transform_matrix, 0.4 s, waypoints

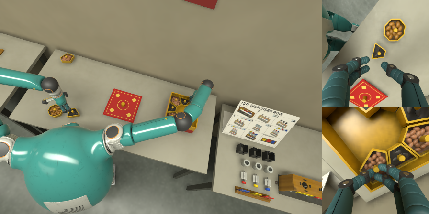R 294 -753 114, 1 -1 -100, 80 61 0, 2, tips 0 -10 145, 12 14 147, -12 4 145. L 320 48 156, 0 -1 -100, 95 31 0, 26, tips 0 22 146, 12 -21 146, -12 -21 147. Base. Camera -206 -286 1208, 40 -19 -89, -15 -98 14
right matrix: -0.605 0.796 0.008 0.294 0.796 0.605 -0.010 -0.753 -0.013 0.000 -1.000 0.114; gripper: 0.002; thumb: 0.000 -0.010 0.145; index: 0.012 0.014 0.147; middle: -0.012 0.004 0.145
left matrix: -0.311 0.950 -0.001 0.320 0.950 0.311 -0.011 0.048 -0.010 -0.004 -1.000 0.156; gripper: 0.026; thumb: 0.000 0.022 0.146; index: 0.012 -0.021 0.146; middle: -0.012 -0.021 0.147
base: 0.000 0.000 0.000

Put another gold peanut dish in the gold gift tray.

right matrix: -0.606 0.796 0.009 0.295 0.796 0.606 -0.010 -0.753 -0.014 0.001 -1.000 0.107; gripper: 0.000; thumb: 0.000 -0.007 0.144; index: 0.012 0.007 0.145; middle: -0.012 0.005 0.145
left thumb: 0.000 0.023 0.146; middle: -0.012 -0.021 0.146
